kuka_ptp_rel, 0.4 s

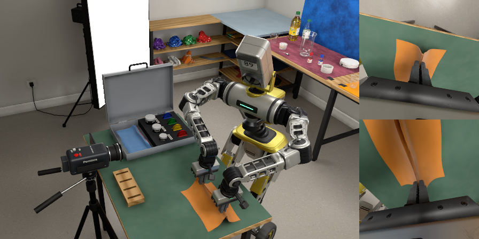R joints 100 -6 -110 59 -72 88 -5, 477 34 67, -7 -17 -98, 92 -40 0, 3. L joints 99 32 -110 66 -66 78 96, 549 200 68, -7 -16 -99, 92 -40 0, 3. Torso joints 313. Base. Camera 1419 708 1130, -64 -55 -54, -67 74 3

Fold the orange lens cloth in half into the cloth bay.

R: PTP_REL {A1 3.49, A2 0.27, A3 2.27, A4 -0.35, A5 1.77, A6 3.66, A7 -0.53}
R: GRIP(6.2)
L: PTP_REL {A1 3.48, A2 -0.06, A3 1.30, A4 -0.48, A5 1.20, A6 4.25, A7 0.37}
L: GRIP(5.9)
